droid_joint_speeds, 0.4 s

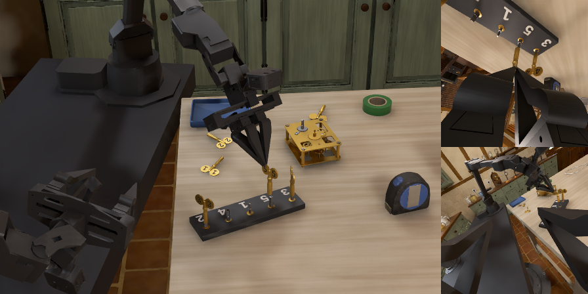R joints 20 -29 155 102 62 63, 238 -220 191, 17 98 -12, 97 -19 -17, 66. L joints 53 25 83 -7 32 19, 431 5 100, 44 -47 -77, 65 76 -9, 1. Camera 570 -1037 804, -17 82 -54, 98 17 -4

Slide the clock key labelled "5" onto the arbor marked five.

[0.00, 0.00, 0.00, 0.00, 0.00, 0.00, 0.00, 0.00, 0.00, 0.04, -0.03, -0.05, 0.05, 1.00]
